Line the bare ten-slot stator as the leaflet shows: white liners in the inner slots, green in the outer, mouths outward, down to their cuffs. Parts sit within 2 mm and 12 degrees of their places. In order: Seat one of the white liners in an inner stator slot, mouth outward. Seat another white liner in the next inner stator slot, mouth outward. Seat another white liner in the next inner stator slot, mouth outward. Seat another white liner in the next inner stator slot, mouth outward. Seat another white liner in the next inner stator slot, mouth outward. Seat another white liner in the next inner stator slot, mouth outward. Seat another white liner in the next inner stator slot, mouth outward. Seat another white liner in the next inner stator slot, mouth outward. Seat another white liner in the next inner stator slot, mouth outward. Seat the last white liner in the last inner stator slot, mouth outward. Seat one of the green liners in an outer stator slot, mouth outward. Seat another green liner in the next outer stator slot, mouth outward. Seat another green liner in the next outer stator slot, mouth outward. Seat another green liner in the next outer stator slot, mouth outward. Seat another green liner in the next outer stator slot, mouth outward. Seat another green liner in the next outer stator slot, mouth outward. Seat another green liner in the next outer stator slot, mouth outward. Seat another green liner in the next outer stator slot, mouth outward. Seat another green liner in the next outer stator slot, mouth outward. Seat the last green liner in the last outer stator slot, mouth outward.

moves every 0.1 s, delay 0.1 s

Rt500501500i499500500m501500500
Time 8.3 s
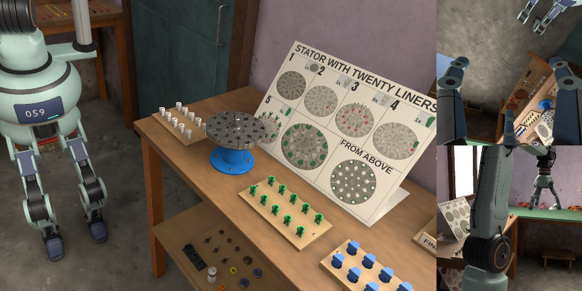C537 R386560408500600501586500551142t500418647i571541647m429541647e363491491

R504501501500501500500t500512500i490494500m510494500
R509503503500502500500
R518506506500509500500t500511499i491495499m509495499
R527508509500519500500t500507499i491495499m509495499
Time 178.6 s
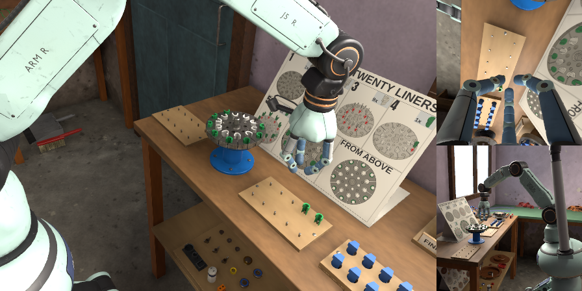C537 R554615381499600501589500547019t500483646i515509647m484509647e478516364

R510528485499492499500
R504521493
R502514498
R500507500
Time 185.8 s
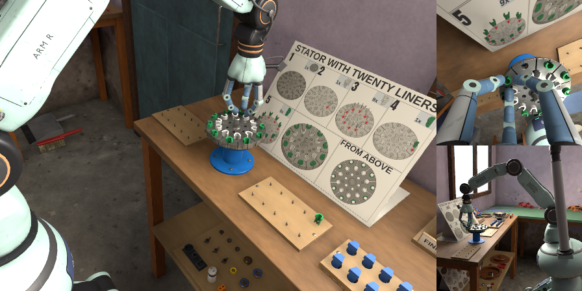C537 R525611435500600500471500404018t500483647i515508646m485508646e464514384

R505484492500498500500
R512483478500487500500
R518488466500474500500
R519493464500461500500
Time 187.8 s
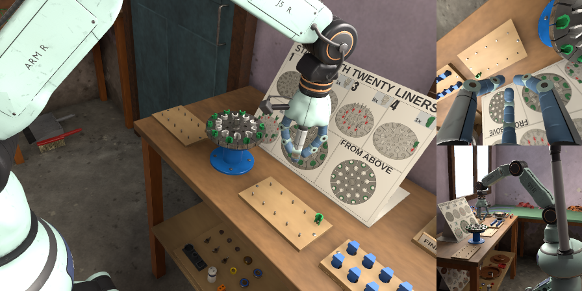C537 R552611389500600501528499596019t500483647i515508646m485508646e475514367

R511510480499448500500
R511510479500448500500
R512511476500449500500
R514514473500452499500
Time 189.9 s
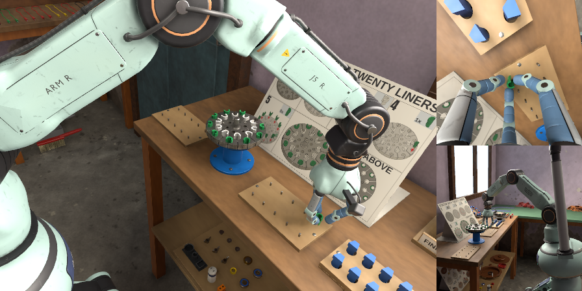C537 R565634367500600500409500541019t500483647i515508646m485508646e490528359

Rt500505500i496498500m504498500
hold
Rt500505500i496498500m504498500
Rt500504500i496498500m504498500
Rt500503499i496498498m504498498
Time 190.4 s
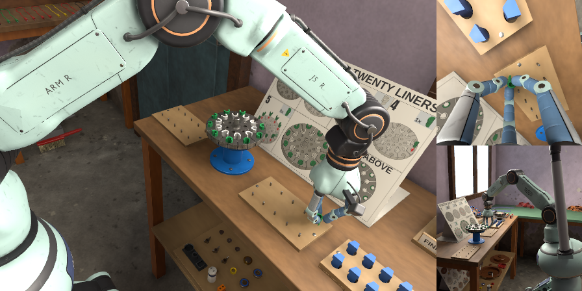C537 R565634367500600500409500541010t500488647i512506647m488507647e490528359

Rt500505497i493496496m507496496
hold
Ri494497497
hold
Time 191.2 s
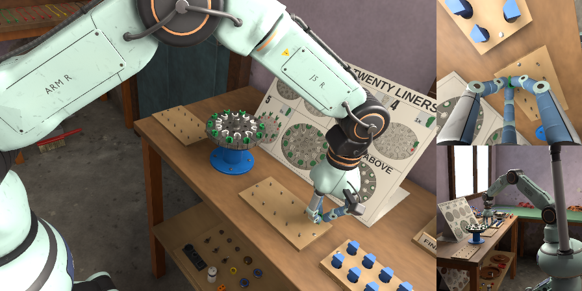C537 R565633367500600500409500541007t500489646i510505646m490506645e490528359

R495467510500512500500
R490461520500525500500
R487468529500539500500
R485476534500550500500
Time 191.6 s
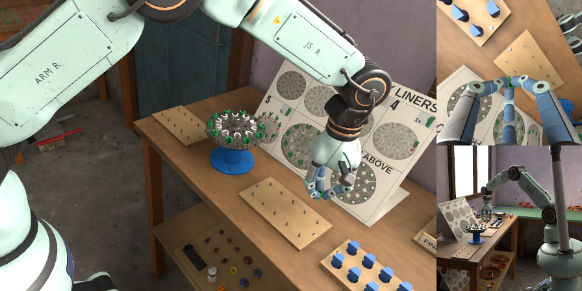C537 R562619373501600500423500564007t500490646i510505646m490506645e484522361

R484483534500554501500
R485484533501556501500
R486485531501555500500
R485485532501556500500
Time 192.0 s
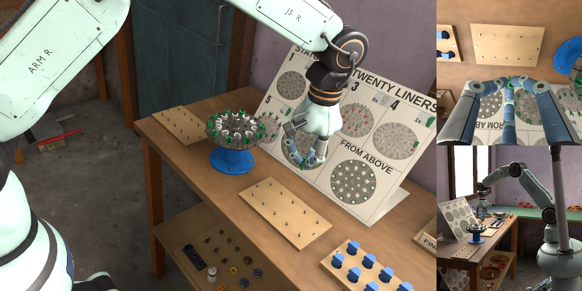C537 R555611387500600500494500600007t500490646i510505646m490506645e477516366

R486485532501555500500
R486486532501556501500
R485489532501555501500
R485492532500554500500
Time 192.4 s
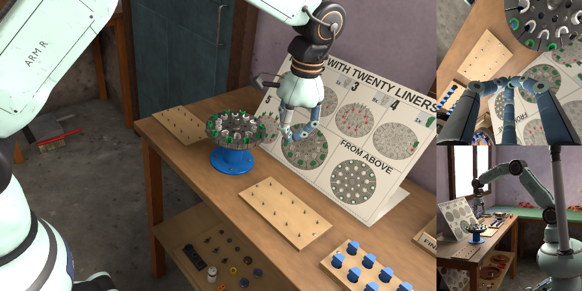C537 R548605401500600500570500571007t500490646i510505646m490506645e472513370

R484495534500555500500
R484497536501556500500
R483499538501550500500
R482501539501543500500
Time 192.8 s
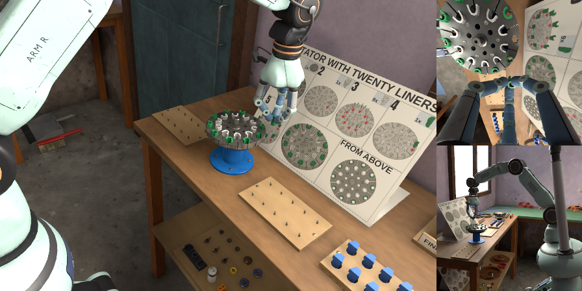C537 R540603416500600499600500497007t500490646i510505646m490506645e469512375

R484506534501529500500m504497498
R488511526501516500500
R493514515
R497512505
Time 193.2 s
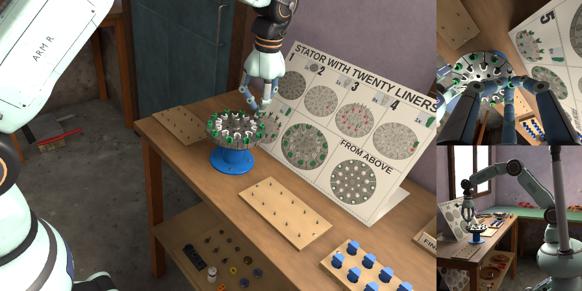C537 R533606429500600500592500460007t500490646i510506646m490505646e467514381

R500507501
hold
R500501500
hold
R500500500500501500500
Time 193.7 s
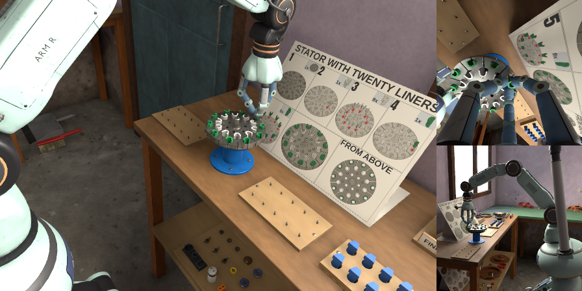C537 R533609430500600500592500460007t500490646i510506646m490505646e467515382

hold
hold
R500500500500507500500
R499501501500513500500
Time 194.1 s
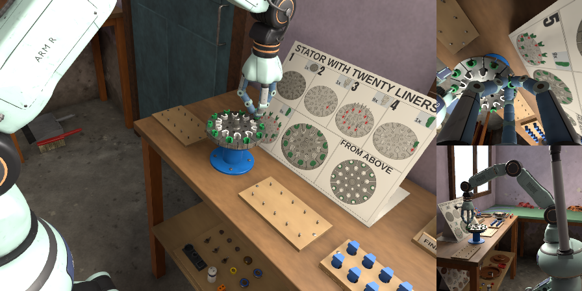C537 R533609430500600500591500458007t500490646i510506646m490505646e467515382

R499501501500509500500t500503499i493497496m505498498
R500501501
R500502500
R500502500
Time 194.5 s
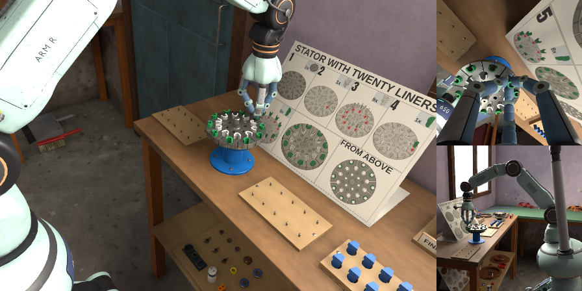C537 R533609430500600500586500448007t500489646i510505645m490506646e467515382

R500503500
R500503500
Ri495497497
hold
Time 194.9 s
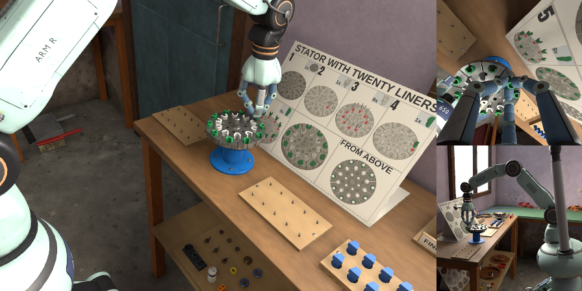C537 R533610430500600500586500449006t500489646i509505645m489505646e468515383

hold
R500499500
R500497500
R500497500
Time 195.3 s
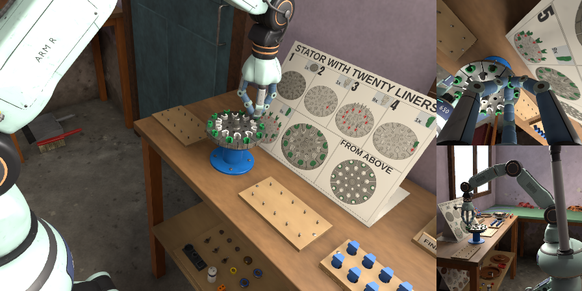C537 R533609430500600500586500449007t500489646i510505645m490505646e468515383

hold
hold
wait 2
R500500500500494500500
R500501499500489500500
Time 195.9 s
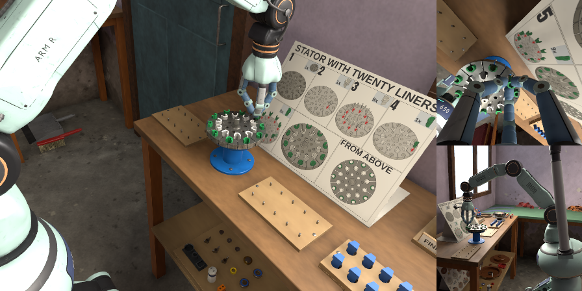C537 R533609430500600500586500449007t500489646i510505645m490505646e467515382

R500501499500492500500
R500501499500497500500i495498498
R500502500
R500503500
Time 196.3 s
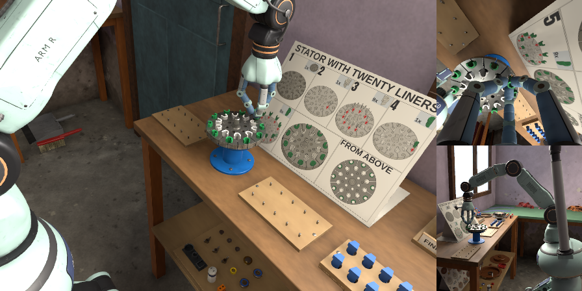C537 R533609430500600500591500458007t500489646i510505645m490505646e467515382

R500503500
R500503500
R500503500
hold
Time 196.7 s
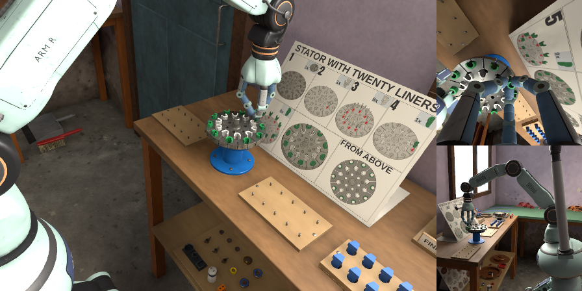C537 R533610430500600500591500458007t500489646i510505645m490505646e467515382

hold
R500499500
R500497500
R501497500
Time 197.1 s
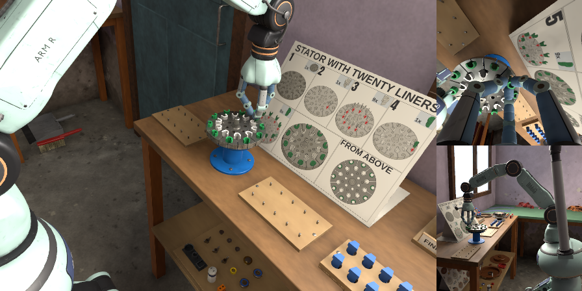C537 R532610430500600500591500458007t500489646i510505645m490505646e467515382

hold
R500500500
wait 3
R499501500
R499502500
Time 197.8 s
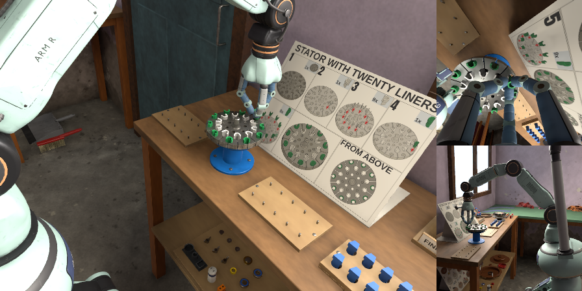C537 R533609430500600500591500458007t500489646i510506645m490505646e467515382

R500503500
R500503500
R500503500
R500502500
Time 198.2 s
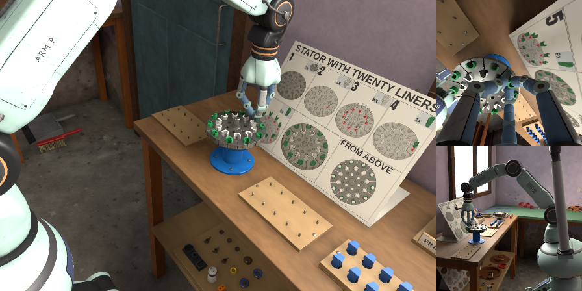C537 R532610430500600500591500458007t500489646i510506645m490505646e467515382

hold
hold
R500501500t500502499i498498499m503499499
R500502500t500501500i499500500m501500500
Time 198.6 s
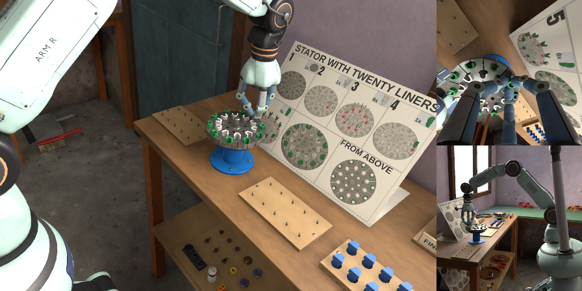C537 R532611430500600500591500458007t500489646i510506645m490505646e468515382

Rt500498500i502501500m498501500
Rt500496500i503502500m496502500
hold
Rt500497500
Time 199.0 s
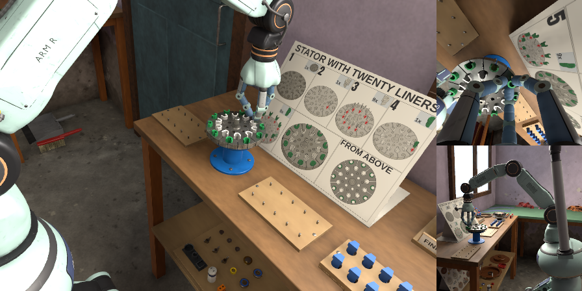C537 R532611430500600500591500458010t500487646i513506646m490506645e468515383

Rm496502502
Ri499500500m495503502
Ri499500500
Rm494503502
Rm494503502
R500501499
R500500499t500494500i505503500m489507503
R500494499t500481500i516509500m476515502
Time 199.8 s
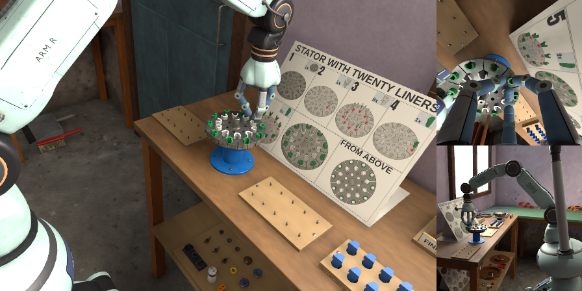C537 R532611430500600500591500458014t500484646i513507646m488507644e468515383

R499485500t500478500i519511500m469519501
R496471501m480512500
R492460502m496502499
R485459504m505497500
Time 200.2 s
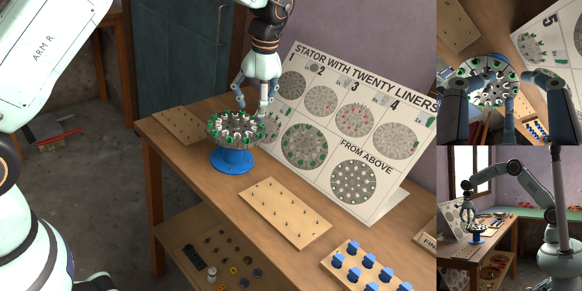C537 R532604430500600500591500458061t500464646i529517646m462522647e465513381

R479463505
R478470505
R481479504
R487487503
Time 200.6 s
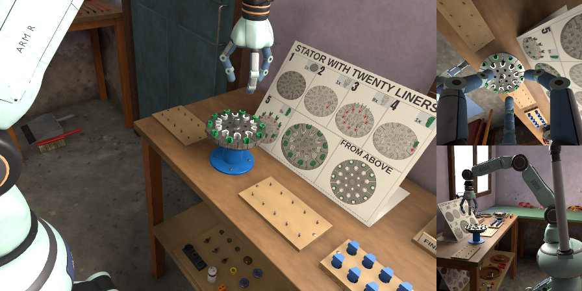C537 R524588431501600500591499458061t500461646i533519646m466520646e458506378

R492493502
R496496501
hold
R500500500
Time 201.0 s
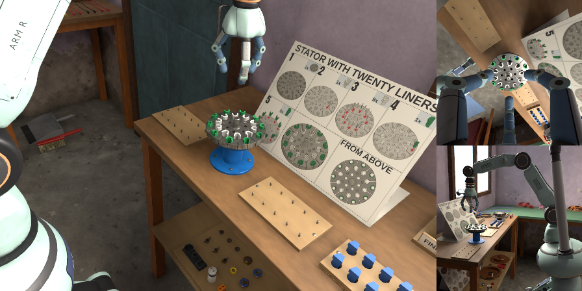C537 R519584432501600500591499458061t500461646i533519646m467519646e455504377

hold
hold
hold
hold
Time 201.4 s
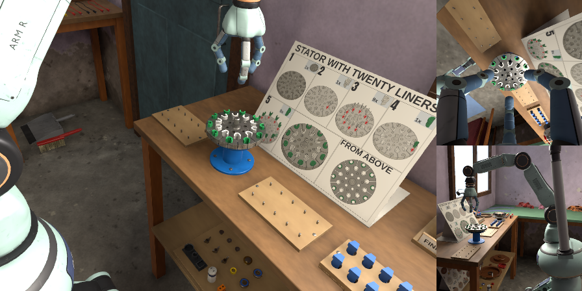C537 R519584432500600500591500458061t500461646i533519646m467519646e455504377

hold
hold
hold
hold
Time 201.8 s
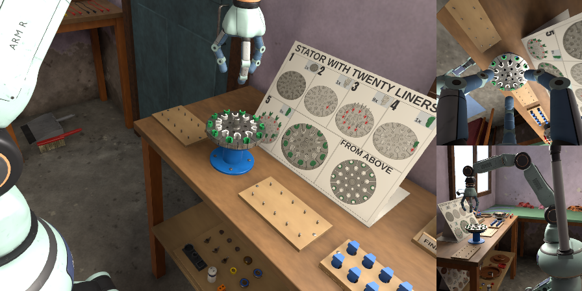C537 R519584432500600500591500458061t500461646i533519646m467519646e455504377

done
